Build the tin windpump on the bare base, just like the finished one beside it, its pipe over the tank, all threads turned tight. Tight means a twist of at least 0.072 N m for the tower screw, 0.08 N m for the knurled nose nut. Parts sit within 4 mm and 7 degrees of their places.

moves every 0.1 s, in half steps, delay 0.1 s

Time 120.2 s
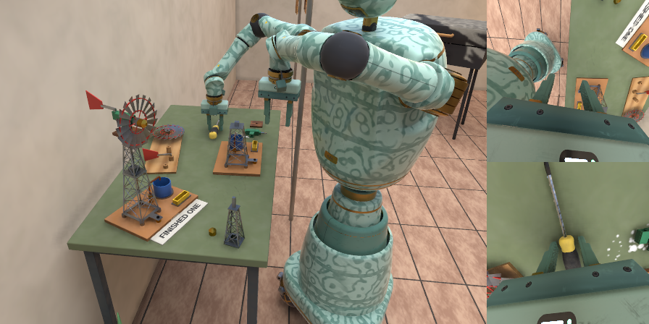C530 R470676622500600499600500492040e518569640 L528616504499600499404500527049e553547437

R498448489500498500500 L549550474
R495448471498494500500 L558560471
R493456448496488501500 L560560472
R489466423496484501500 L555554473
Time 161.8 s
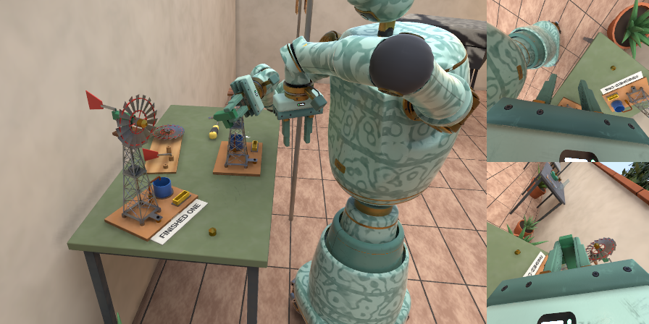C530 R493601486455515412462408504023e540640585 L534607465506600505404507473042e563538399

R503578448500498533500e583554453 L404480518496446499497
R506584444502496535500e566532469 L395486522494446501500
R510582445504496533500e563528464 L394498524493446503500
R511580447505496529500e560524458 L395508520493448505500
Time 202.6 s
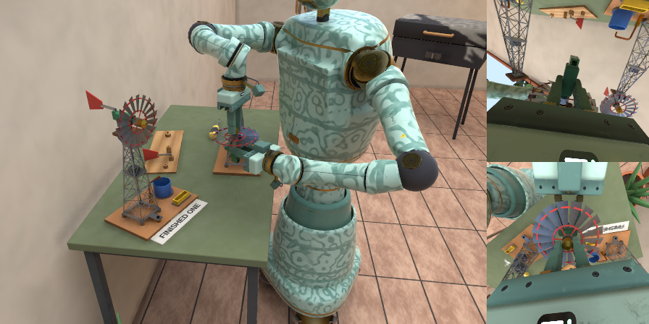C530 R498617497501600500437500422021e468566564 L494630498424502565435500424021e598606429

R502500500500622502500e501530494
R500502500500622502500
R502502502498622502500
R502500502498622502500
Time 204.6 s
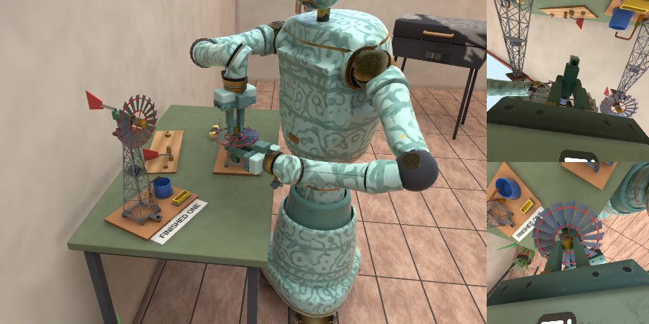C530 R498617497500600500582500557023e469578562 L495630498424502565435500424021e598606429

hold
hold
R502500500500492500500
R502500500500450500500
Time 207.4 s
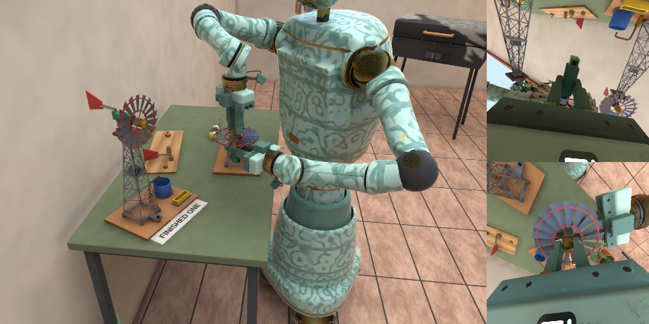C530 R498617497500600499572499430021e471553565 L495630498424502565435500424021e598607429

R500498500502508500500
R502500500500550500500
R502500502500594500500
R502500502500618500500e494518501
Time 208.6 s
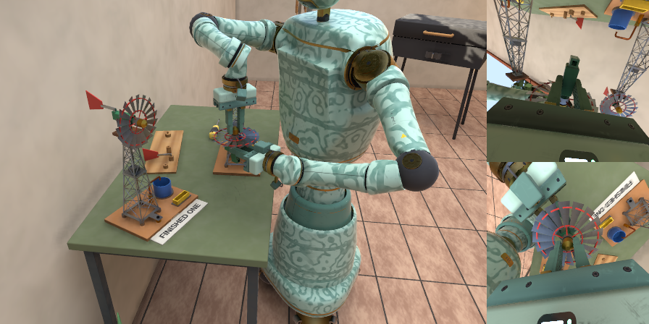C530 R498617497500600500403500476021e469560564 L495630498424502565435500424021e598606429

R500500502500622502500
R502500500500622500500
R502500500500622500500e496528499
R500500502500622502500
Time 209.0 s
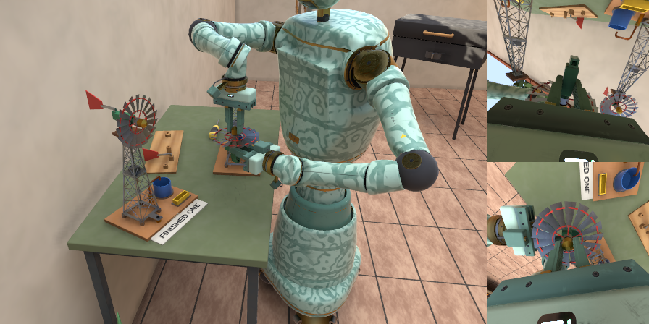C530 R498617497501600500420501560021e469565564 L495630498424502565435500424021e598606429

R500502502500622502500
R502502502500622500500
R502502500500622500500
R502500502500624500500
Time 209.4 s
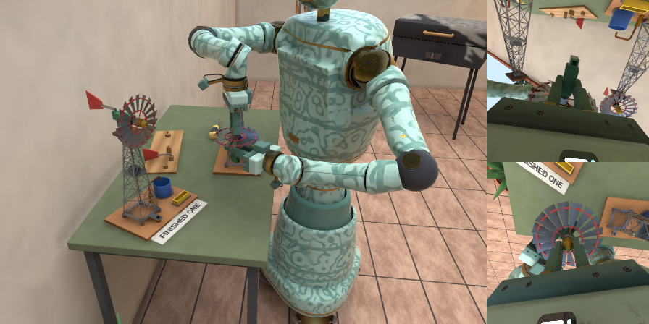C530 R498617497500600499496501600021e468570564 L495630498424502565435500424021e598606429

R502500502500624500500e503534492
R502502502500622500500
R502502500500614500500
R502502500500572500500
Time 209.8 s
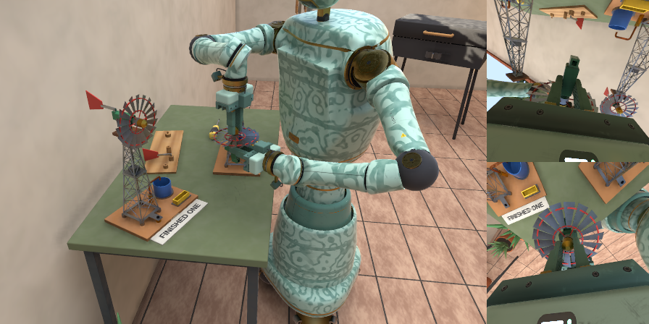C530 R498617497500600500574500567021e469576563 L495630498424502565435499424021e598606429

R502502500500528500500
R502500502
hold
R502500502500498500510
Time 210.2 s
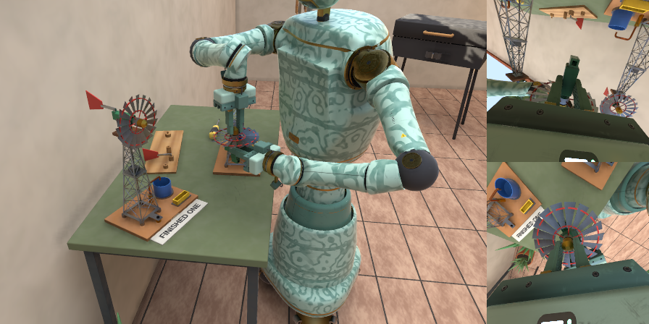C530 R498617497500600500582500557021e469577562 L495630498424502565435499424021e598606429

R502500500500498500508
R502500500
hold
R500500500500492500500
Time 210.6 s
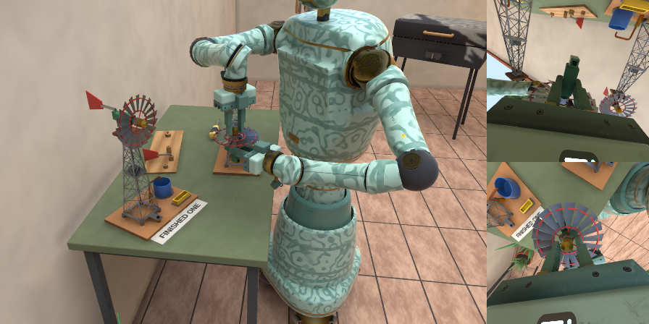C530 R498617497500600500582500557029e469577562 L495630498424502565435500424021e598606429

R500500500500450500500
R500498502500406500500
R502496502500382500500
R500498500500378500500
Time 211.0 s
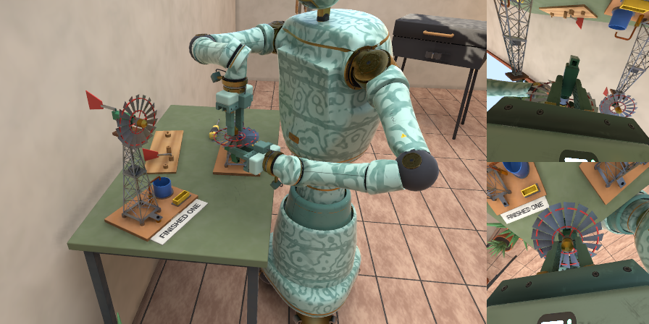C530 R498617497500600500538500592029e468573563 L495630498424502565435500424021e598606429

R500498500500378500500e500476502
R500498500500378500500
R500498502500378500500
R500498502500378500500
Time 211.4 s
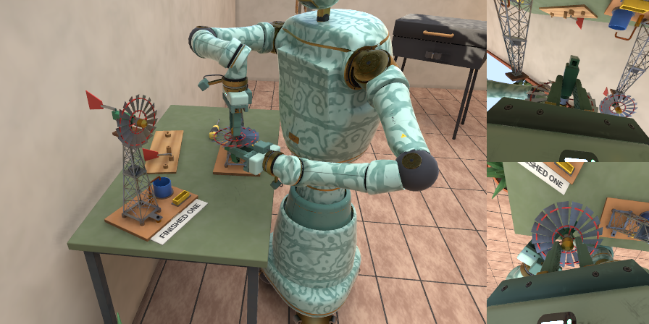C530 R498617497500600500452500588029e468567564 L495630498424502565435500424021e598606429

R500498500500378500500
R500498500500378500500
R502498500500378500500e502486500
R502498500500378500500
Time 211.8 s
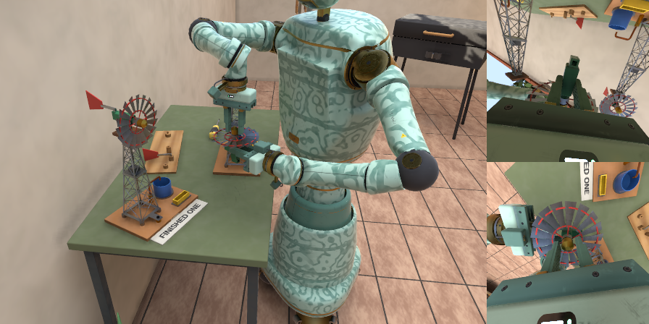C530 R498617497500600500402500518029e469562564 L495630498424502565435500424021e598606429

R502498500500378500500
R500498500500378500500
R500498500500378500500
R500500502500378500500
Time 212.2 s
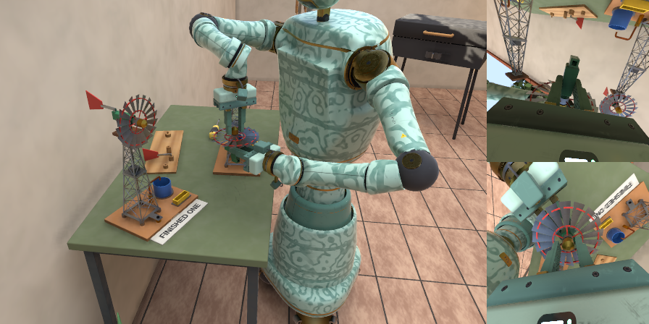C530 R498617497500600500424500435029e470558564 L495630498424502565435500424021e598606429

R500498502500378500500
R500498500502378500500
R502498500502378500500e504490499
R502500500500378500500
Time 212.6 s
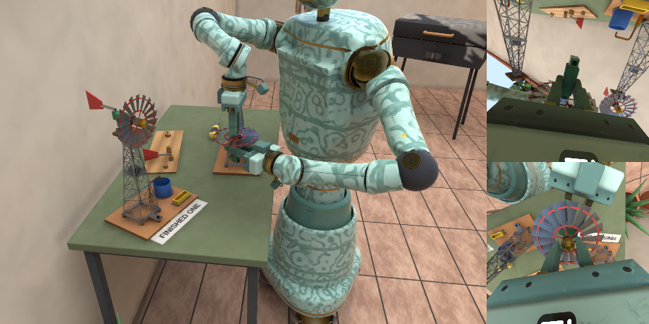C530 R498617497500600500502500400029e471555564 L495630498424502565435500424021e598606429

R500498502500378500500
R500498502500386500471
R502498500500426500500
R502500500
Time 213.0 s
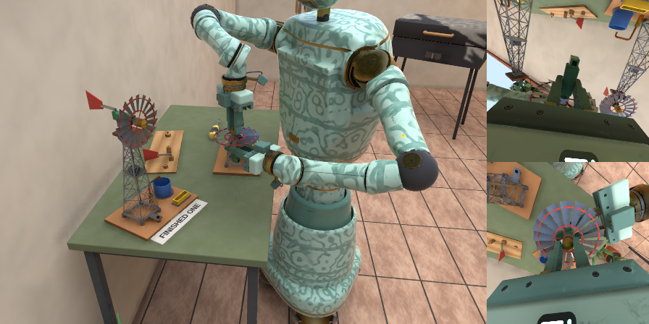C530 R498617497501600500570499429021e471553565 L495630498424502565435500424021e598606429

hold
R502500500500508500500
R502500500500548500500
R502500500500594500500
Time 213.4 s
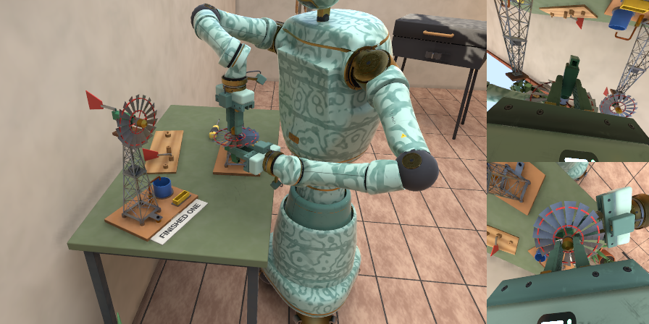C530 R498617497500600500561499421021e471553565 L495630498424502565435500424021e598606429

R500500502500618500500
R500500502500622500500e494518501
R500500502498622500500
R502500500498622500500
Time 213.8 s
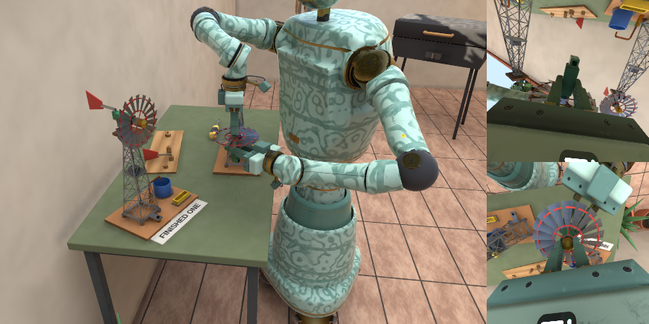C530 R498617497500600500479500402021e470556565 L495630498424502565435500424021e598606429

R502500500500624500500
R502500500500624500500
R500500500498622502500
R500500502498622502500e494522501
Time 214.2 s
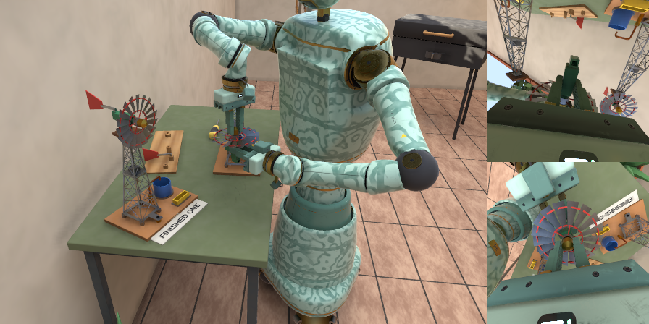C530 R498617497500600500411500455021e470558564 L495630498424502565435500424021e598606429

R500500502498622502500
R502502500500622500500
R502500500500622500500
R502500500500622502500
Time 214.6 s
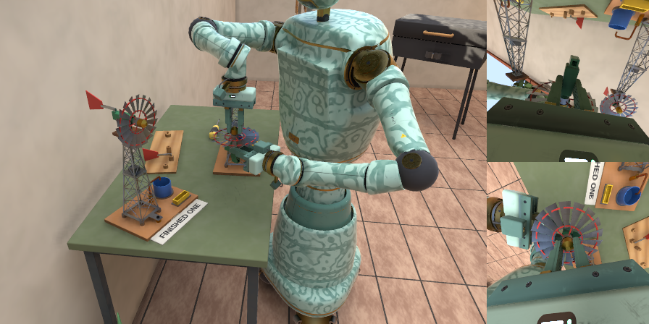C530 R498617497501600500409501541021e469563564 L495630498424502565435500424021e598606429

R502502502500622502500e496528499
R502502502500622502500
R500502502500624500500
R502500500500624500500
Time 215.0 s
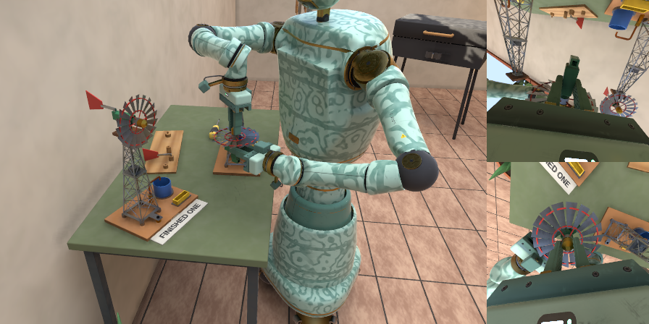C530 R498617497500600499475501597021e468568564 L495630498424502565435500424021e598606429

R502502500500622500500
R502502500500622500500
R502502502500622500500e503536494
R502502502500614500500
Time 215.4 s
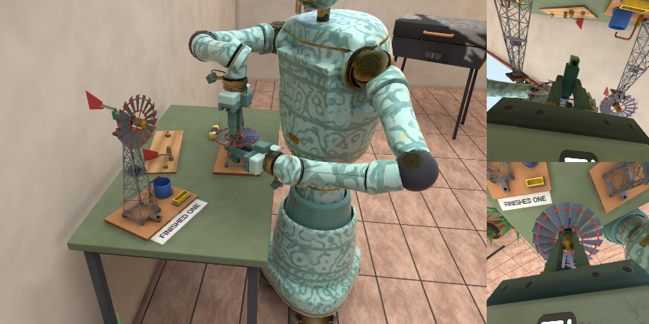C530 R498617497500600500559500581021e469574563 L495630498424502565435500424021e598606429

R502502500500574500500
R502502500
hold
hold
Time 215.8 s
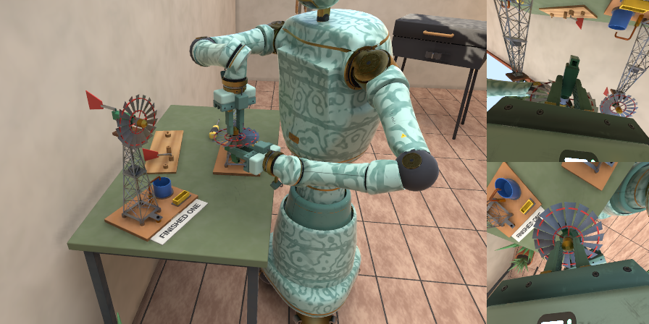C530 R498617497500600500582500557021e469577562 L495630498424502565435500424021e598606429

R502500502500500500510
R502500500500500500508
hold
R502500500
R502500502500472500500
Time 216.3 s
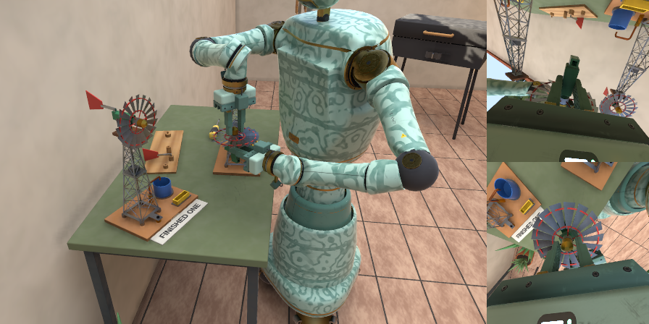C530 R498617497500600500582499557029e469577562 L495630498424502565435500424021e598606429

R500498502500424500500
R500498500500390500500
R500498500500380500500
R500498500500378500500
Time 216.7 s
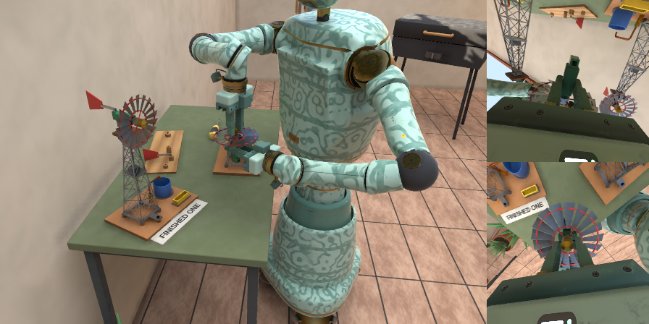C530 R498617497500600500538500592029e469571563 L495630498424502565435500424021e598606429

R500498502500378500500e500478502
R500498500500378500500
R502498500500378498500
R500498500500378500500
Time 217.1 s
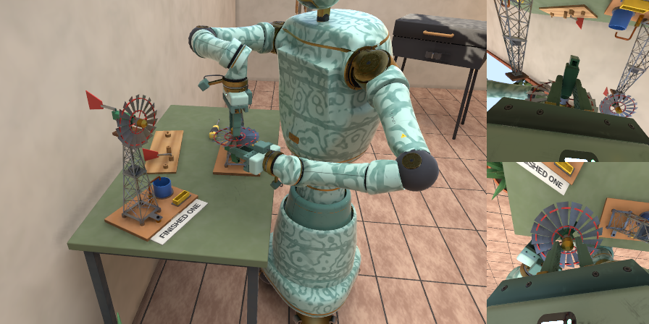C530 R498617497500600500452500588029e469566564 L495630498424502565435500424021e598606429

R500498502500378500500
R500498502500378500500
R502498500500378500500
R502498500500378500500e502486502
